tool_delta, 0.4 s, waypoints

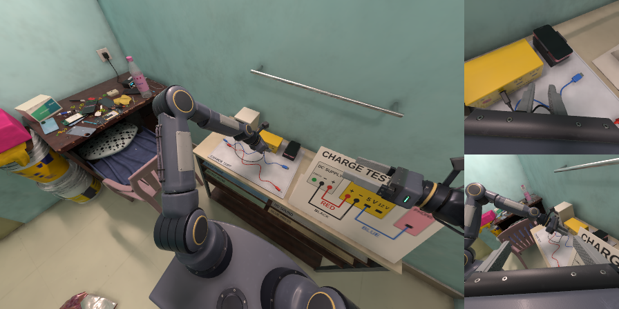R 341 361 233, -65 27 71, 76 30 58, 110. L 190 631 532, 66 72 20, 33 -3 -94, 23. Base. Camera 1436, 0 79 61, 100 0 0

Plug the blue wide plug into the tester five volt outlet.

R500500500500500500500 L504535516462507538507 B500500500
